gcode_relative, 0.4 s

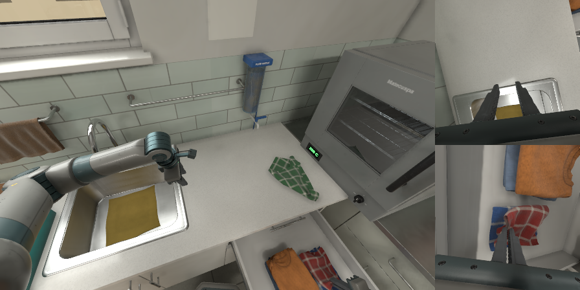R 265 -533 667, 42 16 -89, 84 31 45, 5. L 529 168 1071, 25 -9 -97, -94 -27 -21, 40. Base. Head 3 45. Camera 135 3 1668, 71 4 -71, 5 -100 0

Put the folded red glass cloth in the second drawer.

T1 G91 G1 X-1.3 Y-1.1 Z-1.3 A0.0 B0.0 C0.0 S0.0
